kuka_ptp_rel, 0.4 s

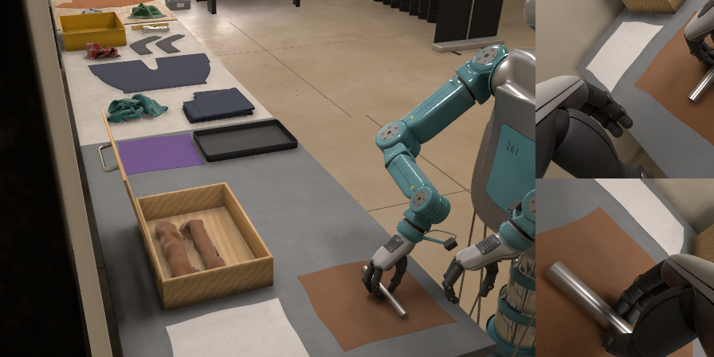R joints 54 13 -83 94 15 -81 79, 462 5 866, 0 0 -100, 100 5 0, 21, tips 15 30 123, 21 66 125, 4 66 125. L joints 47 58 -58 137 36 -80 58, 400 197 992, 0 0 -100, -98 21 0, 48, tips 15 -16 125, 21 -78 125, 4 -79 126. Torso joints 372. Base. Camera 1070 892 1736, -30 -82 -48, -94 34 0

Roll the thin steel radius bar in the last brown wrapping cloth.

R: GRIP(31.4)
R: SET_thumb({thumb_x -0.1, thumb_y -5.2, thumb_z 0.9})
R: SET_index({index_x 0.0, index_y 2.7, index_z 0.0})
R: SET_middle({middle_x 0.0, middle_y 3.7, middle_z 0.0})
L: GRIP(48.1)
